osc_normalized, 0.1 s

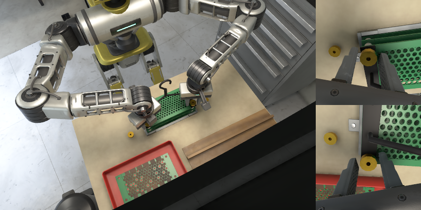R 409 -68 82, 0 0 -100, -29 96 0, 34. L 409 130 81, 1 0 -100, -36 -93 0, 34. Base. Camera 705 -120 850, -41 14 -90, 43 90 -5

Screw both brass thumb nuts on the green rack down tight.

[-0.001, 0.000, 0.003, -0.002, -0.001, 0.343, 0.38, 0.000, 0.000, 0.000, -0.001, -0.002, 0.356, 0.38, 0.000, 0.000, 0.000]
